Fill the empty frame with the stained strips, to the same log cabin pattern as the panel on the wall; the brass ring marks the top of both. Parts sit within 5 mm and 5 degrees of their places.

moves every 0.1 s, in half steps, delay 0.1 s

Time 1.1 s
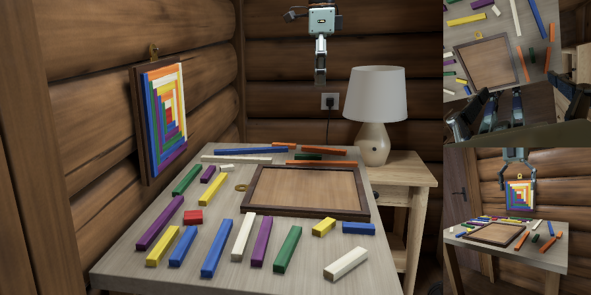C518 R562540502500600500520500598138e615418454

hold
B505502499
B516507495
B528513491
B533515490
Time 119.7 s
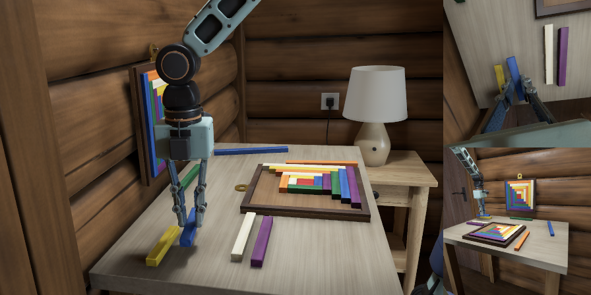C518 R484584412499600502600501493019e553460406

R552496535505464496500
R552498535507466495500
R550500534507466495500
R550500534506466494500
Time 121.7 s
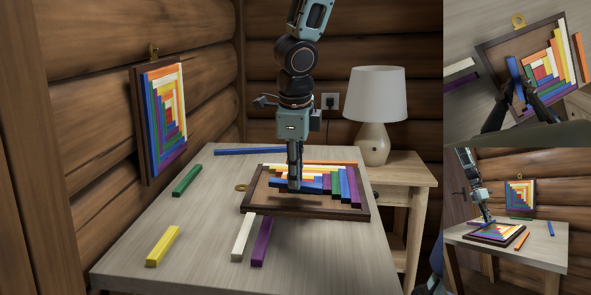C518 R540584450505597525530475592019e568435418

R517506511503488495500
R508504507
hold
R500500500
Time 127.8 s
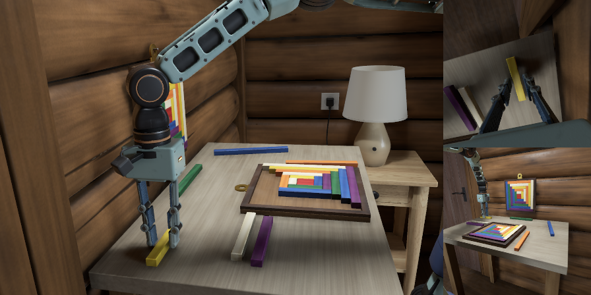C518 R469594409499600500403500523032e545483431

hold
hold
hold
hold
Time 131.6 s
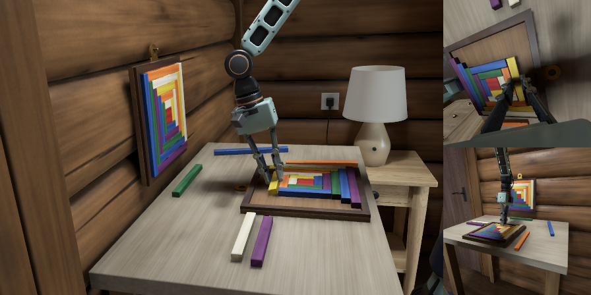C518 R528590471527596494406527522019e570459475

R497500501
R498500499500500500510
R498500499500500500507
hold
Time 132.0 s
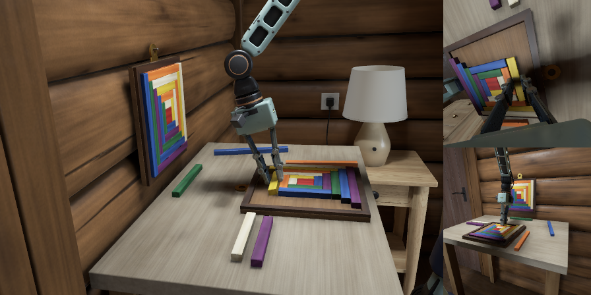C518 R528590471527596494406527522024e570459475

hold
hold
R501488498
R500476491
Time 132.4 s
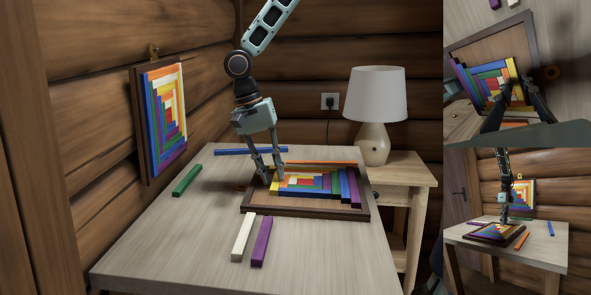C518 R528590471527596494406527522026e570459475

R495476468500500504500
R487482440502500508500
R484490421503500511500e493474467
R482494408503500511500
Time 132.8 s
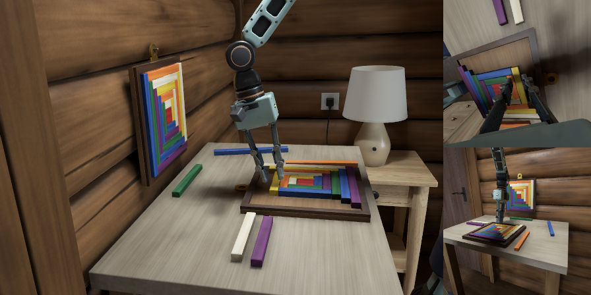C518 R526586460521598495405522522026e570453470

R482498404502500513500
R480500403502500513500
R480500403502500513500
R481500401502500513500
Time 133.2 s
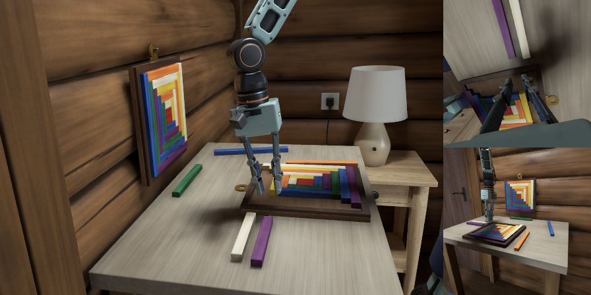C518 R522585441513599497404514523026e567449461

R482500404502500513500
R483502406502500513500
R484504416501500512500
R486506429501500510500
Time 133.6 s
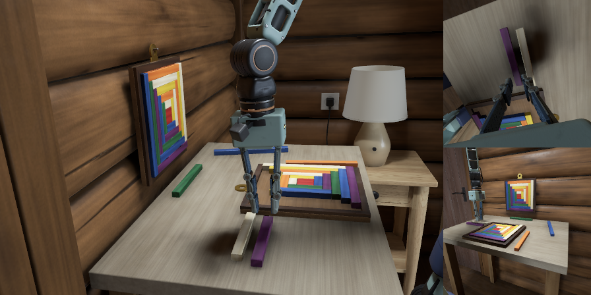C518 R518586421504600499403504523026e563446446

R489508449
R494508469500500504500
R498506487
hold
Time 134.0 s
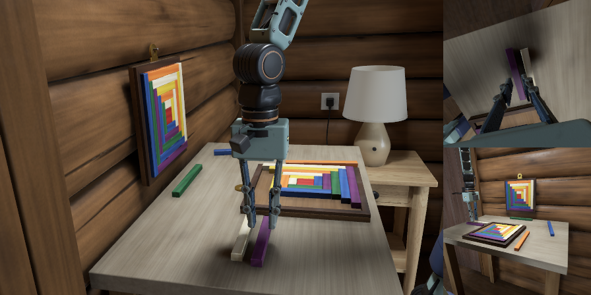C518 R516587411500600500403500523026e561446437

hold
hold
R500512500
R500524500
R500526500
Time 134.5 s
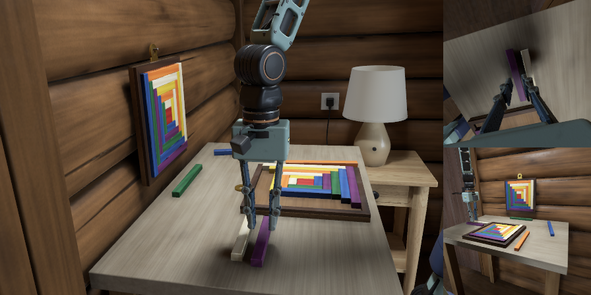C518 R516588411499600499403500523026e560446437

R500522500
R500516500
R500510500
hold
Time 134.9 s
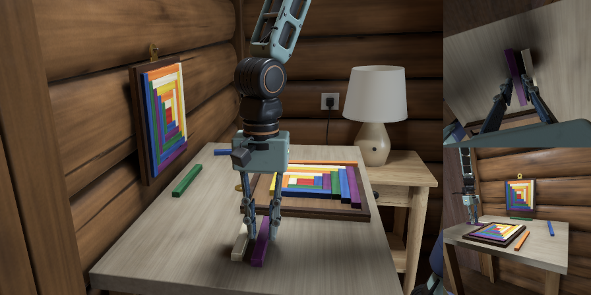C518 R516593411499600499403500523026e558450436

R500502500
R500500500500500500488
hold
R500500500
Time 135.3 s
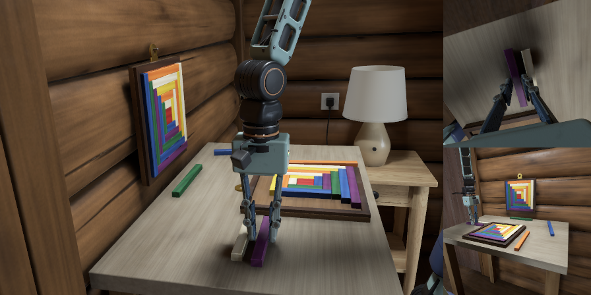C518 R516594411499600499403500523025e558450436

hold
R500498500
R500486500500502500494
R501472503
